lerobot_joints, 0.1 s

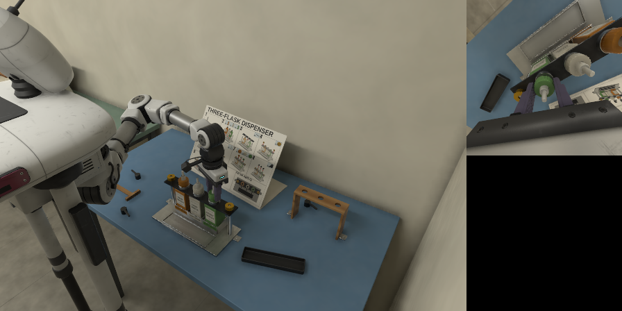R joints -30 100 77 131 74 94 -82, 519 -209 160, 0 1 -100, 35 94 1, 37. Torso joints 626. Base. Camera -90 -739 852, 67 49 -56, 59 -81 -1
{"j1.pos": -29.8, "j2.pos": 99.8, "j3.pos": 77.3, "j4.pos": 130.8, "j5.pos": 74.1, "j6.pos": 93.7, "j7.pos": -82.0, "grip.pos": 33, "t1.pos": 626.1, "forward.pos": 0.0, "left.pos": 0.0, "turn_left.pos": 0.0}

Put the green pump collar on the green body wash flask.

{"j1.pos": -29.1, "j2.pos": 96.9, "j3.pos": 76.3, "j4.pos": 130.6, "j5.pos": 75.5, "j6.pos": 96.4, "j7.pos": -54.6, "grip.pos": 29, "t1.pos": 626.0, "forward.pos": -0.1, "left.pos": 0.1, "turn_left.pos": 0.0}
